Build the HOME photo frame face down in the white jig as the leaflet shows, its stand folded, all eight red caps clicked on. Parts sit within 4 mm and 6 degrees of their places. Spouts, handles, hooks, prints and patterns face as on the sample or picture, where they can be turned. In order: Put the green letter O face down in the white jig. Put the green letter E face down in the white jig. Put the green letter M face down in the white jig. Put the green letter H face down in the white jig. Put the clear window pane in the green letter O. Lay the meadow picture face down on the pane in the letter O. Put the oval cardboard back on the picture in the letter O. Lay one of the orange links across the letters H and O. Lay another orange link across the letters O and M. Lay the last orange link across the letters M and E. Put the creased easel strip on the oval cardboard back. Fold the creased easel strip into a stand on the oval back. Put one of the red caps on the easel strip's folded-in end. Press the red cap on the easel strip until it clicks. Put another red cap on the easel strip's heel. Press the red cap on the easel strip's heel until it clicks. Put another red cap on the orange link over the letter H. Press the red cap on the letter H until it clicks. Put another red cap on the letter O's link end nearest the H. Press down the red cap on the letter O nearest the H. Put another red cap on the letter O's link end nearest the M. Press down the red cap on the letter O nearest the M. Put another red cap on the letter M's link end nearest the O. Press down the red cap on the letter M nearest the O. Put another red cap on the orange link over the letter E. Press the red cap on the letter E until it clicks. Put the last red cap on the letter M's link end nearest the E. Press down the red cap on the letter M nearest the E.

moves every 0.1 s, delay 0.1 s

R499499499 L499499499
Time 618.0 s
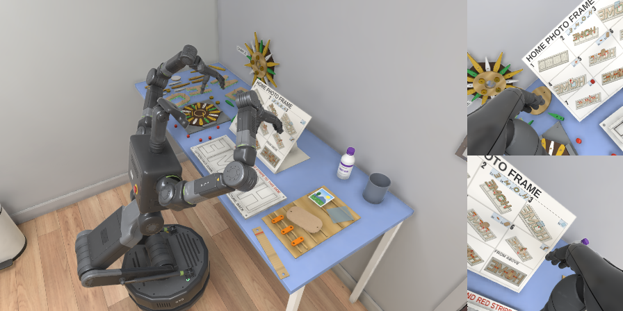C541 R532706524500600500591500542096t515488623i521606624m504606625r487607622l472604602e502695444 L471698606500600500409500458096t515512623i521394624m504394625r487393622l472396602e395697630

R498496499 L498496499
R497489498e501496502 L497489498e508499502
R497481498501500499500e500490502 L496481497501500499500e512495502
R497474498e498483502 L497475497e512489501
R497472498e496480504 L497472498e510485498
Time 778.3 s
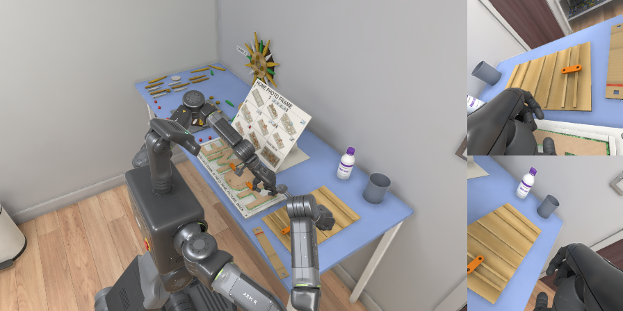C541 R562716404500600500583500556016t517525606i517569607m506544574r490540566l478540559e534697317 L530749470500600499410500543017t517476607i517431608m506456574r490460566l478461560e456678535

L522500461500520500500e535509476
L523500461500520500500
L522500463500519499500
L520500465500517499500
L518500469500515499500
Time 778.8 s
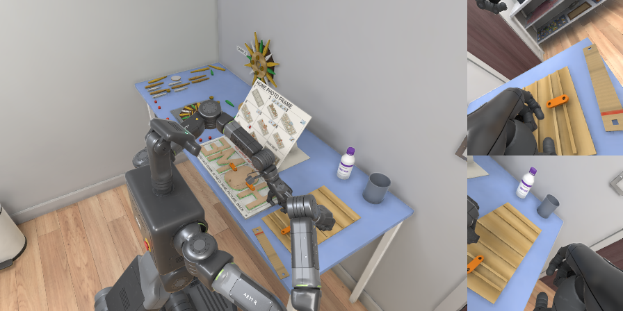C541 R562716404500600500583500556016t517525606i517569607m506544574r490540566l478540559e534697317 L542749450499600500429500571017t517476607i517431608m506456574r490460566l478461560e473684523

L515500472500513499500
L512500477500511499500
L510500482500509500500e515507480
L506499490500505500500e509503487
hold
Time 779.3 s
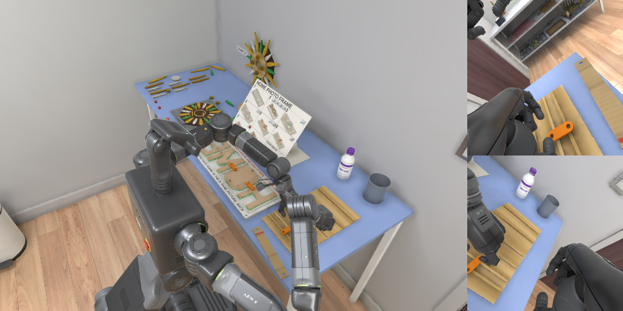C541 R562716404500600500583500556016t517525606i517569607m506544574r490540566l478540559e534697317 L550750436499600500446500584017t517476607i517431608m506456574r490460566l478461560e484692512

hold
hold
L498499500
L498505500
L498516500
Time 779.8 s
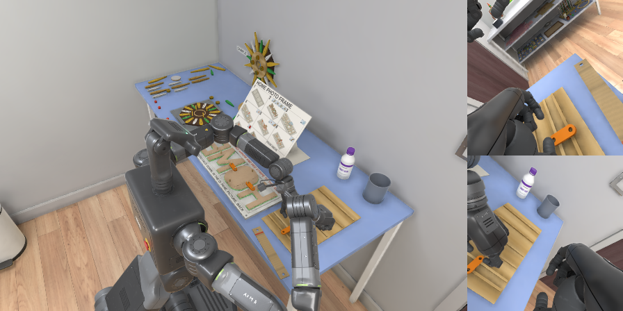C541 R562716404500600500583500556016t517525606i517569607m506544574r490540566l478540559e534697317 L551750436500600500447500585017t517476607i517431608m506456574r490460566l478461560e485692511

L497525500
L497528500500500499500
L497524500
L498520500e502509498
L499512500e502504497
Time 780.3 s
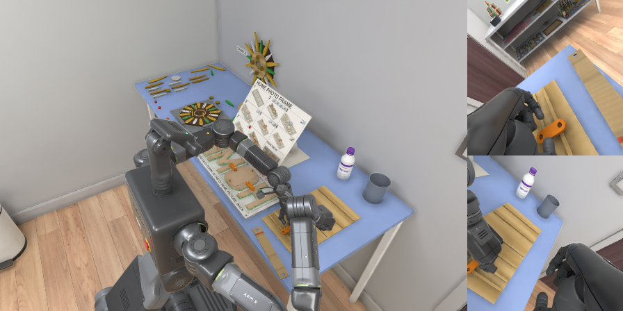C541 R562716404500600500583500556016t517525606i517569607m506544574r490540566l478540559e534697317 L550761435500600500447500585017t517476607i517431608m506456574r490460566l478461560e485698511

hold
hold
L498499501
hold
Lt500497500i500503500
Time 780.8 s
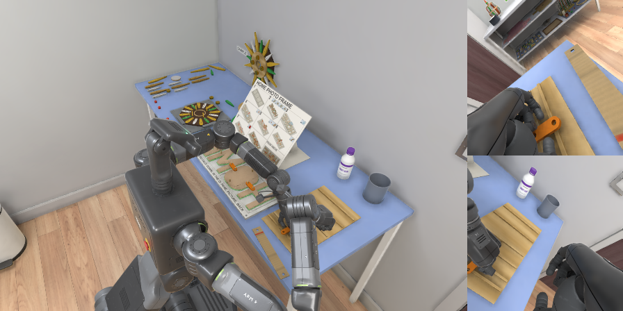C541 R562716404500600500583500556016t517525606i517569607m506544574r490540566l478540559e534697317 L550764435500600500447500585017t517476607i517431608m506456574r490460566l478461560e485699511

Lt500495500i500505500
hold
Li500505500
Lt500498500i500505500
Lt500498500i500505500
